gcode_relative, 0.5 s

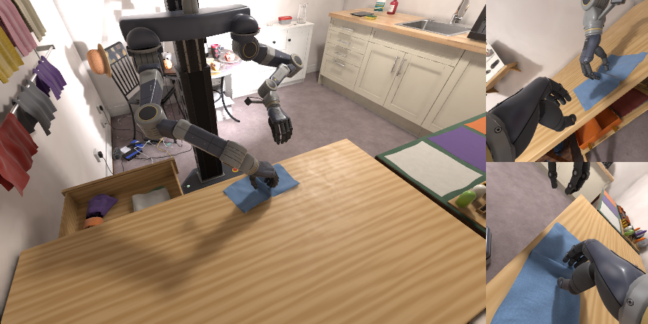R 569 38 804, 0 1 -100, -8 100 1, 34, tips 15 22 124, 21 71 125, 4 71 126, -13 72 122, -28 73 110. L 436 185 872, 42 -8 -91, -89 16 -42, 30, tips 14 -24 125, 21 -69 125, 4 -70 126, -13 -70 122, -28 -71 109. Base. Camera 1077 -262 1449, -68 30 -67, 43 90 -3

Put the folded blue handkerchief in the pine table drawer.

T1 G91 G1 X-7.6 Y-1.7 Z-0.1 A-0.1 B-0.1 C0.9 S35.3
T2 G91 G1 X0.0 Y0.0 Z0.0 A0.0 B0.0 C0.0 S29.7
